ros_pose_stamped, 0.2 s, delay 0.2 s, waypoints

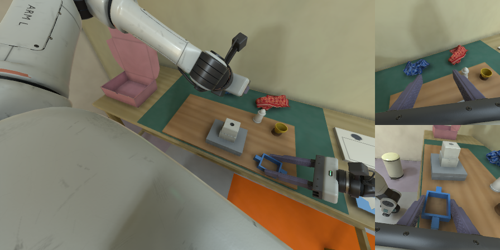R 470 -106 34, -1 82 -57, 100 1 1, 65. L 568 151 230, 82 -4 -56, -5 -100 0, 80. Base. Camera 130 45 512, 49 37 -79, 60 -80 0
right_pose: {position: {x: 0.4701, y: -0.1059, z: 0.0343}, orientation: {x: -0.622, y: -0.631, z: -0.328, w: 0.328}}
right_gripper: {position: 0.0647}
left_pose: {position: {x: 0.5677, y: 0.1509, z: 0.2298}, orientation: {x: 0.884, y: -0.022, z: 0.467, w: 0.012}}
left_gripper: {position: 0.0804}
base: {forward: 0.0000, left: 0.0000, turn_left: 0.000}

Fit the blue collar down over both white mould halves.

right_pose: {position: {x: 0.4705, y: -0.1056, z: 0.0429}, orientation: {x: -0.624, y: -0.630, z: -0.327, w: 0.325}}
right_gripper: {position: 0.0588}
left_pose: {position: {x: 0.5675, y: 0.1507, z: 0.2296}, orientation: {x: 0.884, y: -0.022, z: 0.467, w: 0.012}}
